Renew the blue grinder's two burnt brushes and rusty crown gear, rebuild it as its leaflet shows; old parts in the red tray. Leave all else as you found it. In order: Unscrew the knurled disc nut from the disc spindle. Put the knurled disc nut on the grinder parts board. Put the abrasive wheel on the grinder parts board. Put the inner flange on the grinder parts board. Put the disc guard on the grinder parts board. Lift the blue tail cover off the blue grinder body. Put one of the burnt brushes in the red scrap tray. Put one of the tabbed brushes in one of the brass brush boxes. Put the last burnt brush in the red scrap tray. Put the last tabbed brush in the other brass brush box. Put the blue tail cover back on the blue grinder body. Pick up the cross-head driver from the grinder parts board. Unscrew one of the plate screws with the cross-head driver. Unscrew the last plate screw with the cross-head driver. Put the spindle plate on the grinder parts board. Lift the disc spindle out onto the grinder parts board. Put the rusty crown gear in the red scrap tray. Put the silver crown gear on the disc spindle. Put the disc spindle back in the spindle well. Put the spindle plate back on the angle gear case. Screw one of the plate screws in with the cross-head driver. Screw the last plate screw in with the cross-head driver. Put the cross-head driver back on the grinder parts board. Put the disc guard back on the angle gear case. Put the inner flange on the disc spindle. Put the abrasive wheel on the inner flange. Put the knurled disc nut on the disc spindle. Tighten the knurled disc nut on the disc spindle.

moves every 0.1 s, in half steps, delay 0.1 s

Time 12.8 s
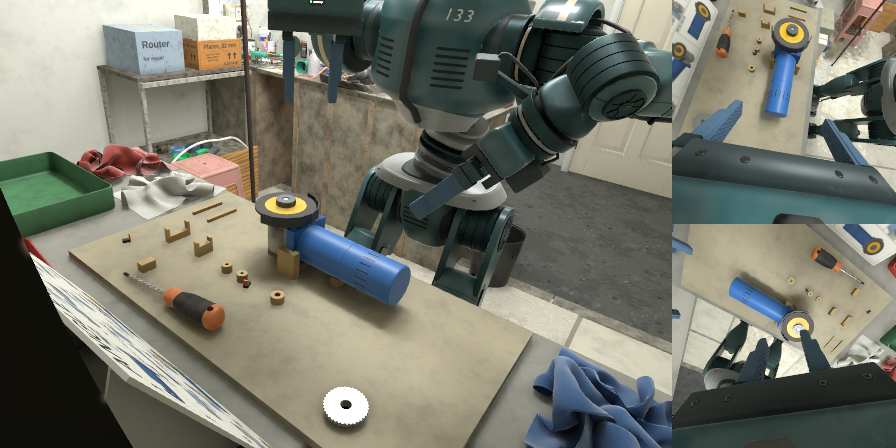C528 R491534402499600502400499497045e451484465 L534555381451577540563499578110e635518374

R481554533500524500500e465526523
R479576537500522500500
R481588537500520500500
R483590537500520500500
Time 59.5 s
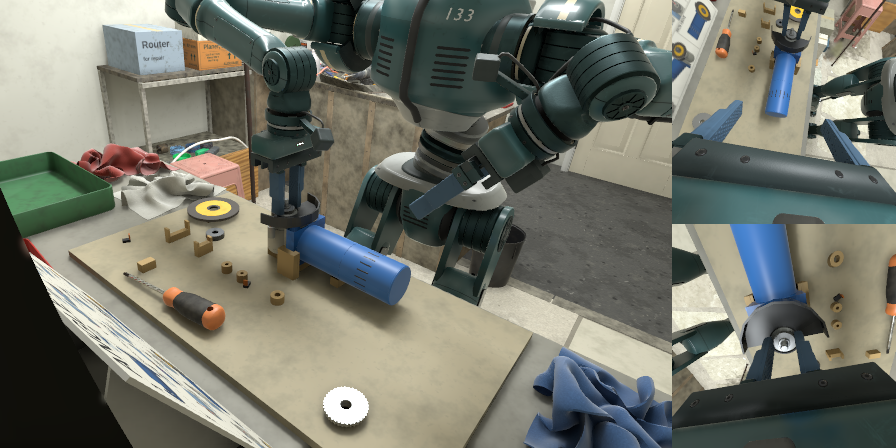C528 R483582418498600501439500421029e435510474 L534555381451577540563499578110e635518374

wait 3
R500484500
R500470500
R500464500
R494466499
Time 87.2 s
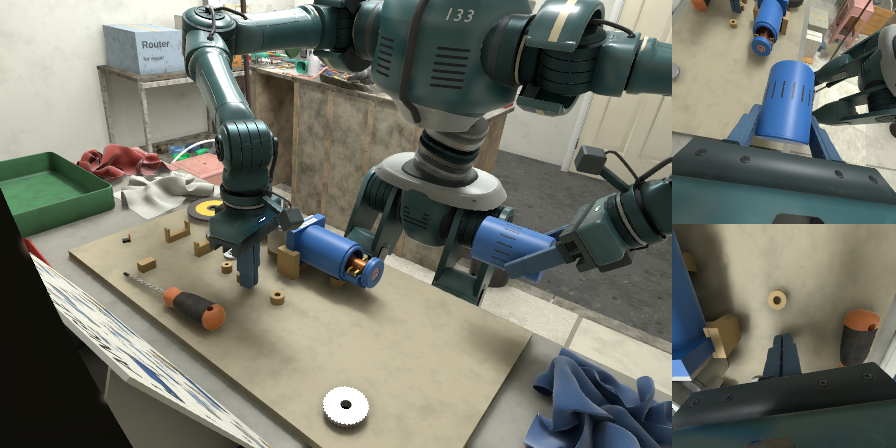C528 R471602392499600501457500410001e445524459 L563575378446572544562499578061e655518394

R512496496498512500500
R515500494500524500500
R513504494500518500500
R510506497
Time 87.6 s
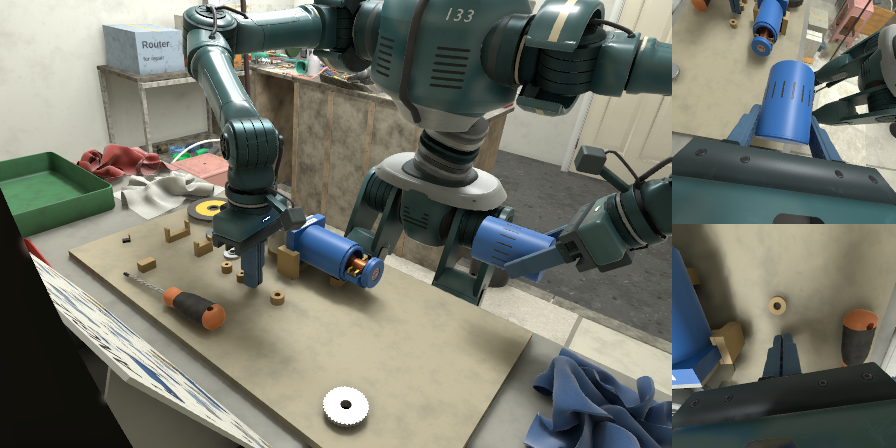C528 R474602391499600501448500415001e446524458 L563575378446572544562499578061e655518394

hold
hold
hold
R500500498500500500514
R500500498500500500512
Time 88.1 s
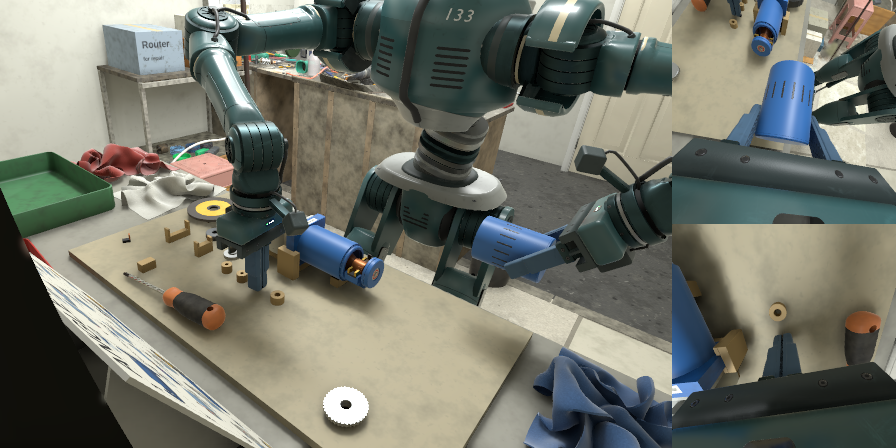C528 R475602391498600500447499415001e447524457 L563575378446572544562499578061e655518394

R500500500
hold
hold
hold
R494500503
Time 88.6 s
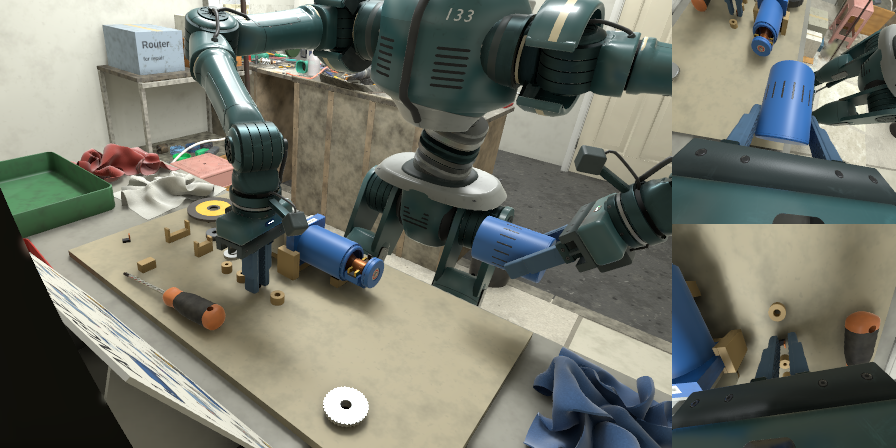C528 R475602391498600500447499415013e447524457 L563575378446572544562499578061e655518394

R491500505
hold
hold
hold
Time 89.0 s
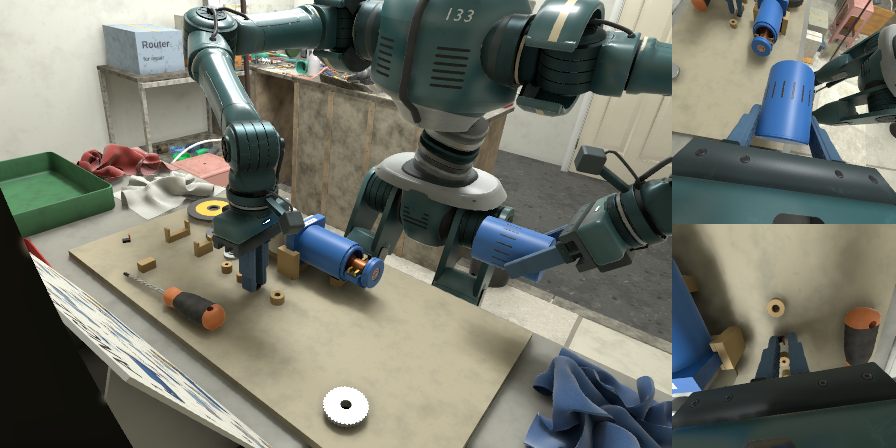C528 R473602392498600500447499415013e446524458 L563575379446572544562499578061e655518394

R498498500500500500487
hold
R500500500
hold
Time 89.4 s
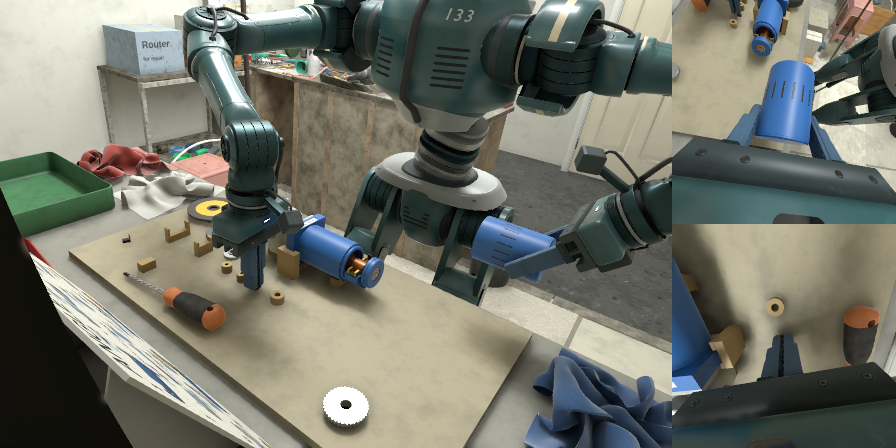C528 R473602392498600500447499415002e446524458 L563575378446572544562499578061e655518394

hold
hold
R500486502
R502472502
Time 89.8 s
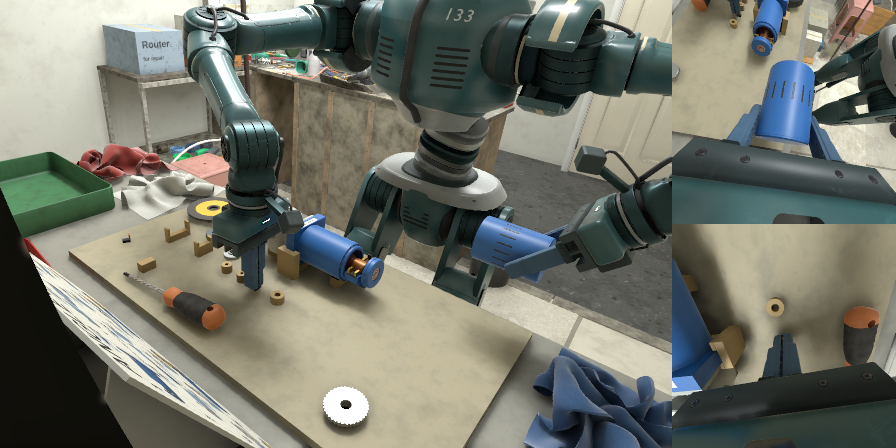C528 R473602392498600500447499415001e446524458 L563575378446572544562499578061e655518394

R518460497503502504500
R538454496505504507500
R558450493507506509500
R572452493507506509500
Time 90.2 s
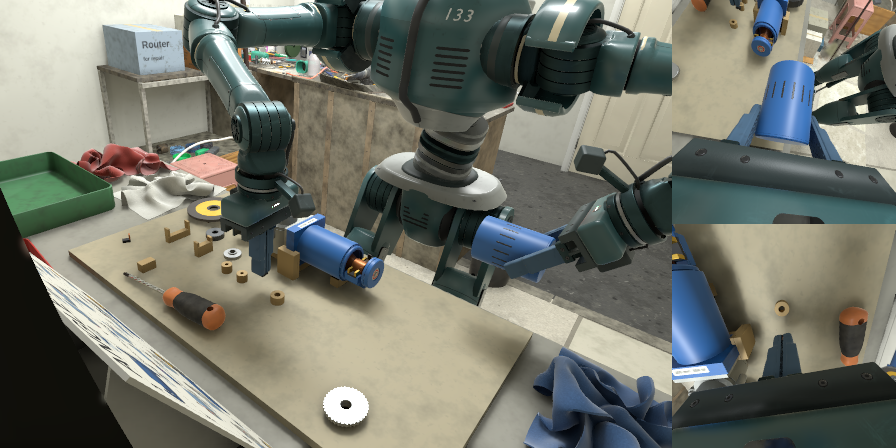C528 R479593391495600503445500416001e449518454 L563575378446572544562499578061e655518394

R580456494507506509500
R582460494507506509500
R584468494507504509500
R578476494505504509500
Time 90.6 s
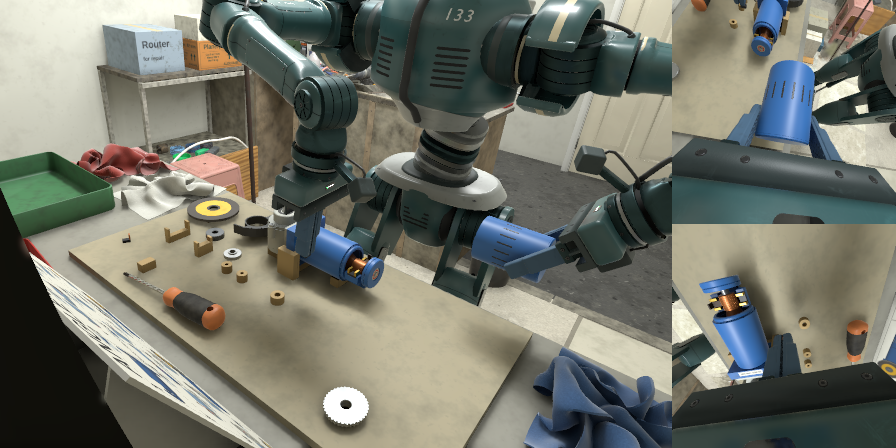C528 R496583390488599508442500419001e462513445 L563575378446572544562499578061e655518394

R566490498505506509500
R548504499505504507500
R524518498505502503500
R506526499
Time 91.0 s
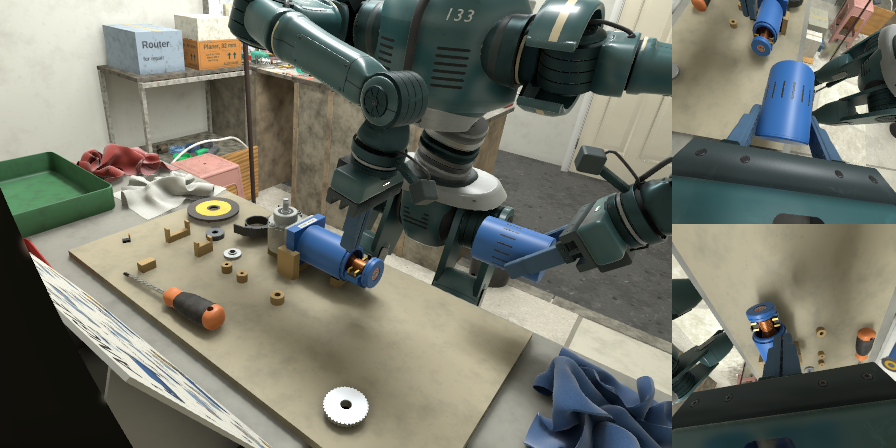C528 R509582390482598513439500421001e472513440 L563575378446572544562499578061e655518394

R500528500500500500500
R500526502
R502516500
hold
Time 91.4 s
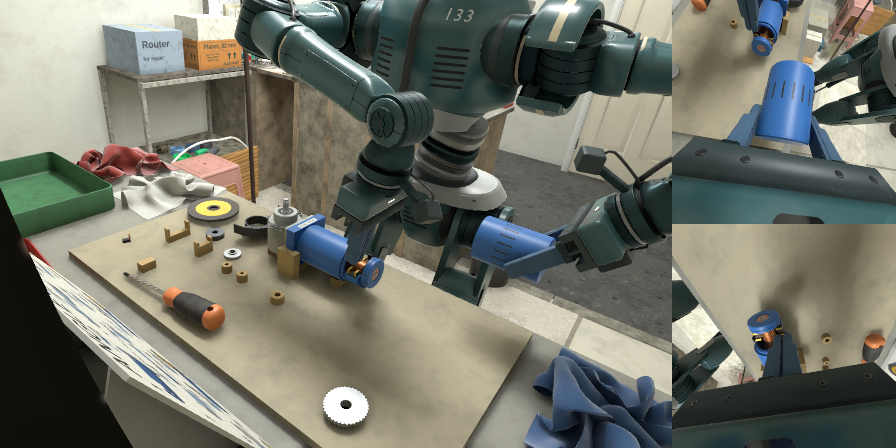C528 R510588390482597514439500421001e473516439 L563575378446572544562499578061e655518394

R500500500
hold
hold
R500502500
R500506500
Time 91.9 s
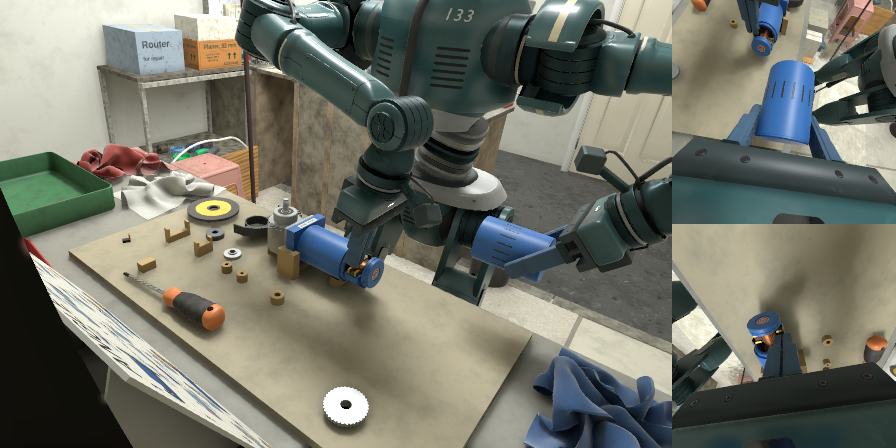C528 R510588390482597513439500421001e473516439 L563575378446572544562499578061e655518394

R500508502
R500508502
R500504500
R502500498
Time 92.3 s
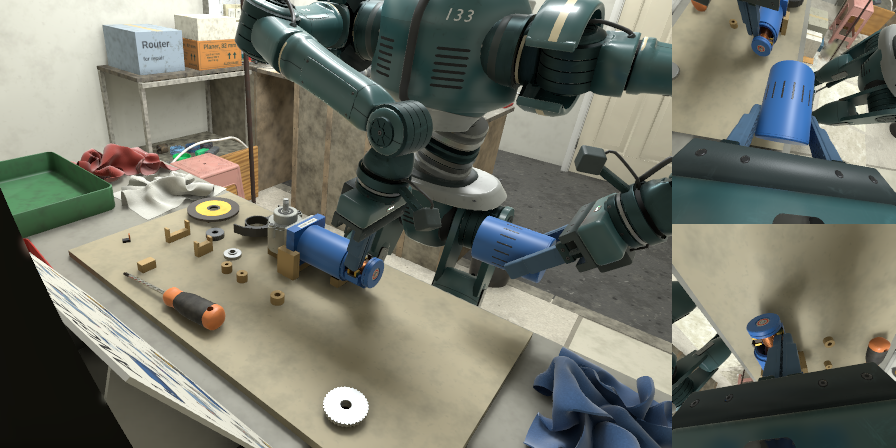C528 R510590390482597514439500421001e473517439 L563575378446572544562499578061e655518394

R502500500498500498500e500490500
R502500500495500495500e489492506
R500500500490500487500
R500500500485500484500
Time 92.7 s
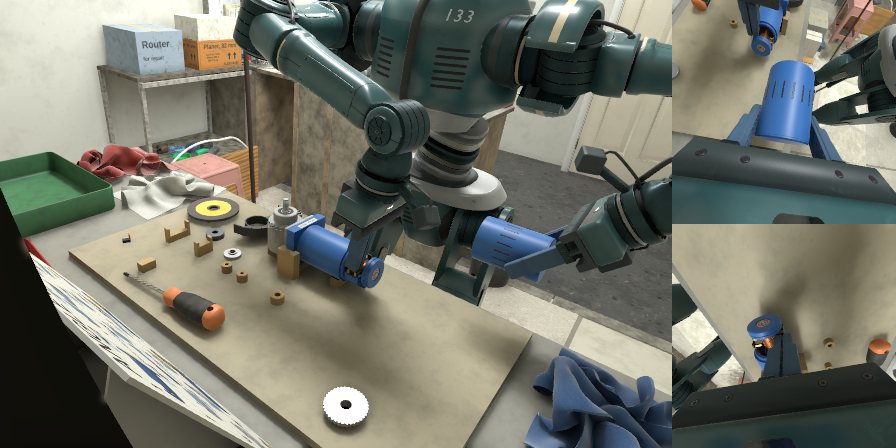C528 R510590390487599510439500421001e470516441 L563575378446572544562499578061e655518394

R498502500485500482500
R498502500487500484500
R498504500492500489500
hold
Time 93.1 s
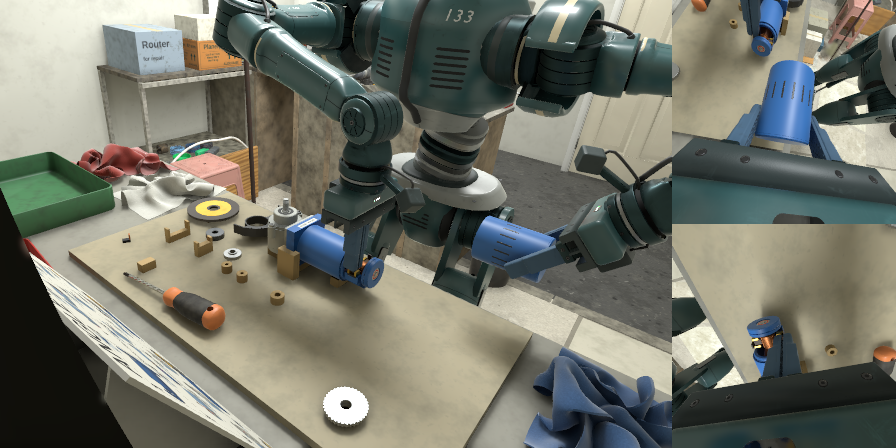C528 R509590390498600500439499421001e462517445 L563575378446572544562499578061e655518394

R500502500
hold
hold
R500504502
R500506502
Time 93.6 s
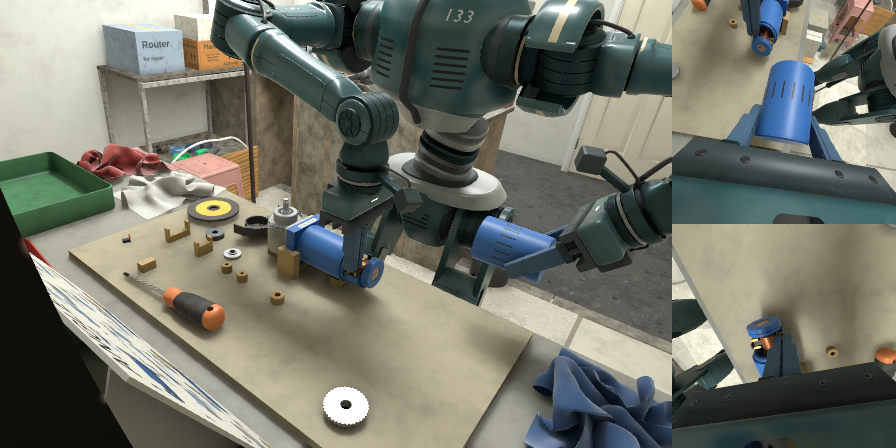C528 R510591390498600500439499421001e462517445 L563575378446572544562499578061e655518394

R500506500
R502506500
hold
R502506500
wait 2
R500502500
R500500500500500500514
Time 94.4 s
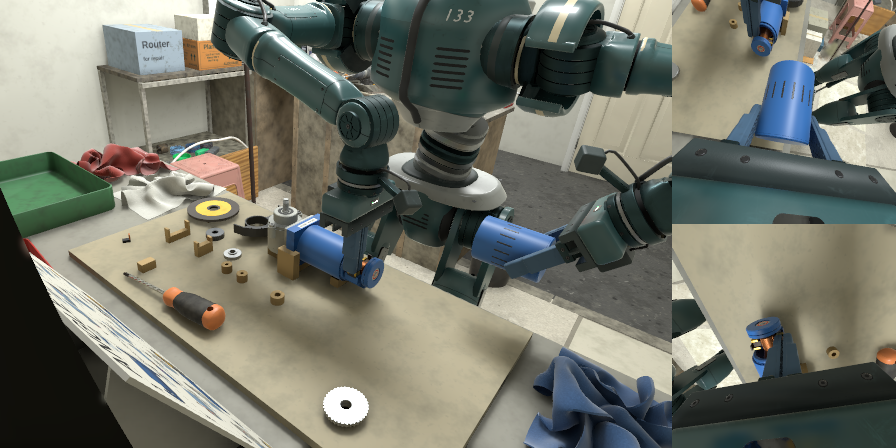C528 R509591390498600500439499421001e462517445 L563575379446572544562499578061e655518394

R500500500500500500507
hold
hold
hold
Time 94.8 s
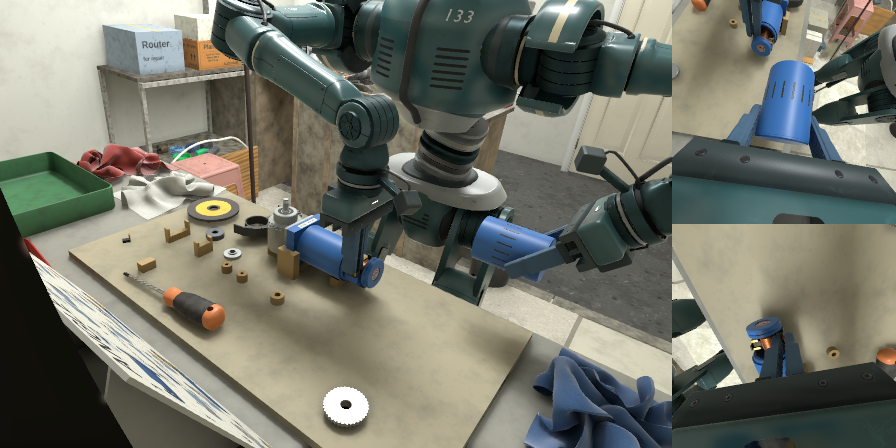C528 R509591390498600501439499421006e462517445 L563575378446572544562499578061e655518394

hold
R500486500
R500472500
R500466500
R503468504500500500503
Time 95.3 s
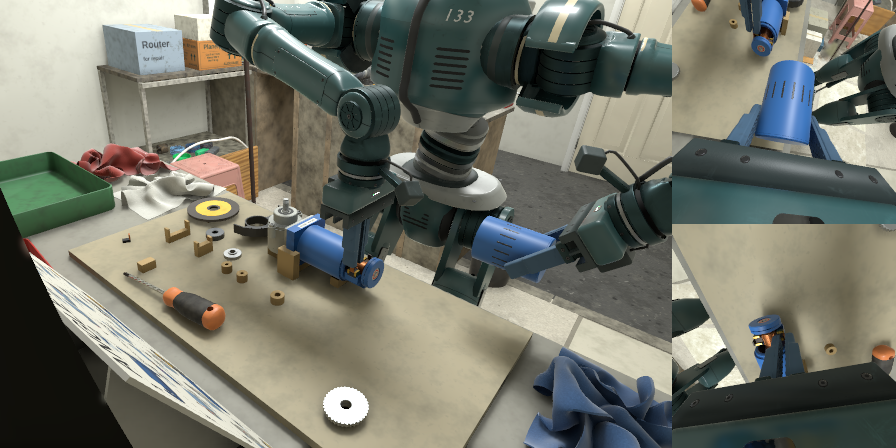C528 R510586390498600500439499421006e461515445 L563575378446572544562499578061e655518394

R515476520
R528486538
R532494540
R527498532
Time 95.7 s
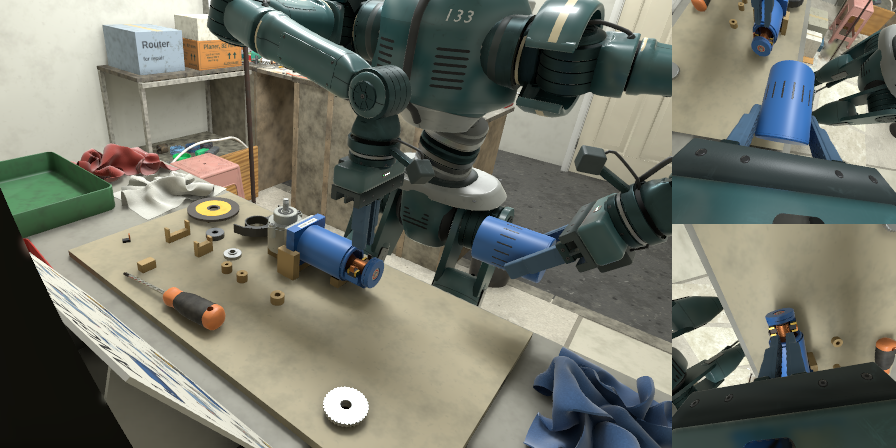C528 R514583396498600500439499421008e460512446 L563575379446572544562499578061e655518394

R515500518
hold
hold
R500512500
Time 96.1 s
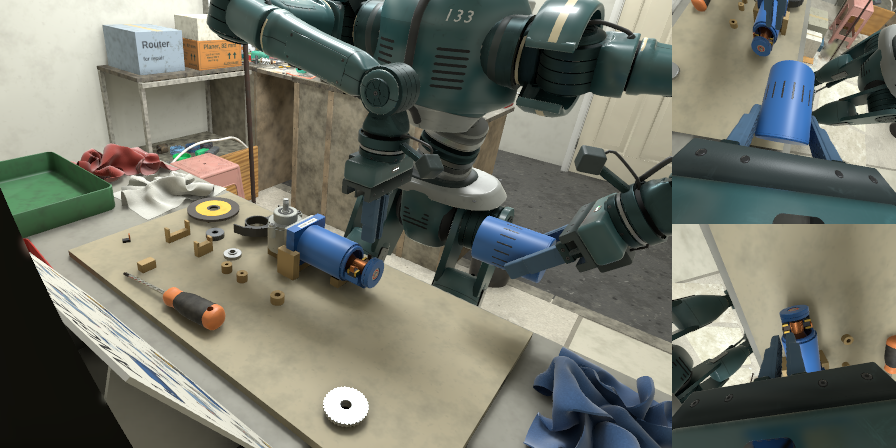C528 R516583399498600500439499421008e460511446 L563575378446572544562499578061e655518394

R502522502
R502526502
R500526500
R500526500
